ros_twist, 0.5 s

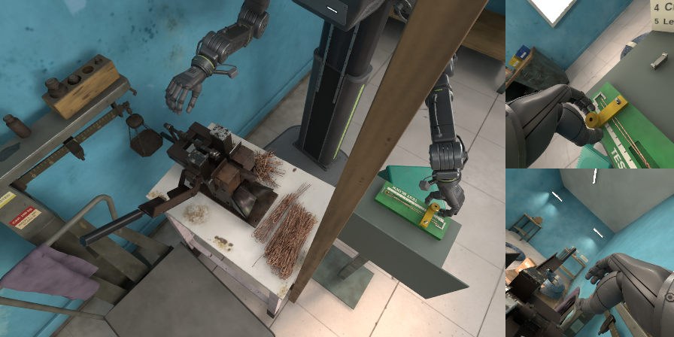R 536 -83 286, 64 18 -74, 72 20 67, 35, tips 12 15 105, 18 63 106, 3 63 105, -10 64 102, -23 65 92. L 152 561 80, 2 -12 -99, 10 -99 12, 32, tips 13 -17 104, 20 -61 105, 5 -61 105, -8 -34 55, -18 -32 50. Base. Camera 771 460 925, -33 -38 -87, -73 69 -2

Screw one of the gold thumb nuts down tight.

right_twist: {linear: {x: 0.000, y: 0.002, z: 0.000}, angular: {x: 0.00, y: 0.00, z: 0.00}}
right_gripper: {position: 0.036}
right_thumb: {thumb_x: 0.000, thumb_y: 0.000, thumb_z: 0.000}
right_index: {index_x: 0.000, index_y: 0.000, index_z: 0.000}
right_middle: {middle_x: 0.000, middle_y: 0.000, middle_z: 0.000}
right_ring: {ring_x: 0.000, ring_y: 0.000, ring_z: 0.000}
right_little: {little_x: 0.000, little_y: 0.000, little_z: 0.000}
left_twist: {linear: {x: -0.003, y: 0.000, z: -0.001}, angular: {x: 0.00, y: 0.00, z: 0.54}}
left_gripper: {position: 0.021}
left_thumb: {thumb_x: 0.000, thumb_y: -0.007, thumb_z: 0.002}
left_index: {index_x: 0.000, index_y: 0.009, index_z: 0.002}
left_middle: {middle_x: 0.000, middle_y: -0.004, middle_z: 0.000}
left_ring: {ring_x: 0.000, ring_y: 0.000, ring_z: 0.000}
left_little: {little_x: 0.000, little_y: 0.000, little_z: 0.000}
cmd_vel: {linear: {x: 0.000, y: 0.000}, angular: {z: 0.000}}
